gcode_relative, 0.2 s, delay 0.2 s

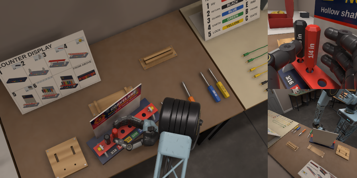R 532 271 946, -30 95 1, 95 30 2, 39, tips 0 -32 176, 30 30 178, 0 30 179, -30 30 178. Base. Camera 207 113 2275, 38 11 -92, 30 -95 1

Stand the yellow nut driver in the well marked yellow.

G91 G1 X1.3 Y-3.8 Z-0.1 A0.0 B0.0 C0.0 S39.5
